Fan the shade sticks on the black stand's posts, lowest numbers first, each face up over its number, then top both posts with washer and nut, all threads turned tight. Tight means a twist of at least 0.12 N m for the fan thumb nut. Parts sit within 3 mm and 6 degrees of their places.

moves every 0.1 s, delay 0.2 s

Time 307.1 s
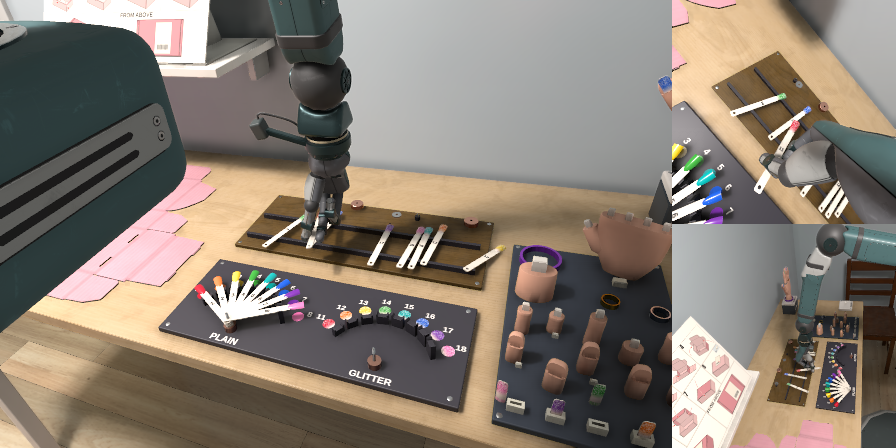C534 R491603389491581442514558580000t543548618i520545619m505540564e485459374

R510500466497481501500
R510500465497481501500
R511500464498481501500
R511500464498481502500
R512500462498481502500
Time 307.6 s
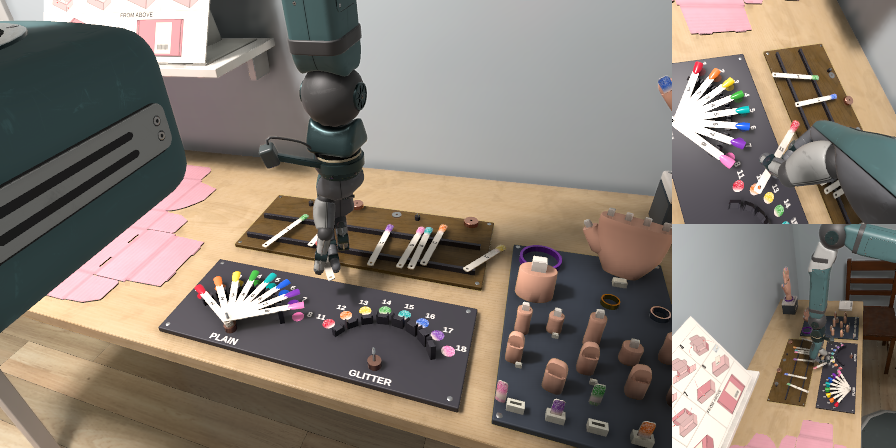C534 R496603373508579440488561578000t543548618i520545619m505540564e492456369

R512501462498481502500
R512502462498482503500
R510505465498484503500
R507510476499489502500
R503513488500494501500
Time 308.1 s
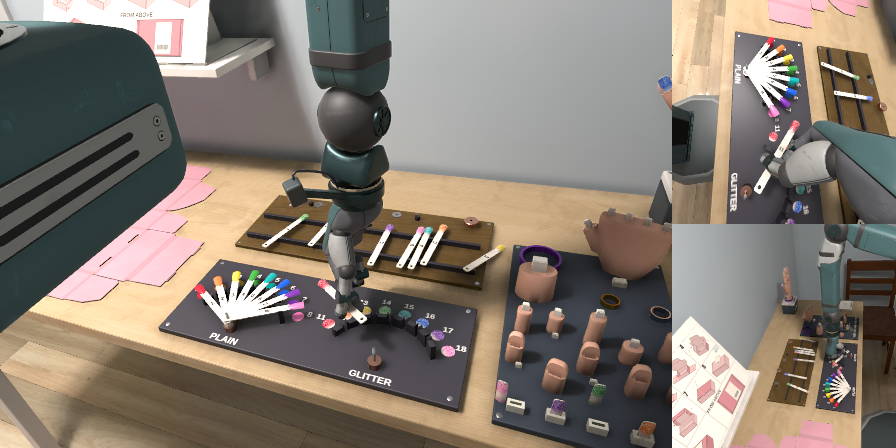C534 R503604354524578442462562568000t543548618i520545619m505540564e502457362

R500510496
hold
hold
hold
R499500501
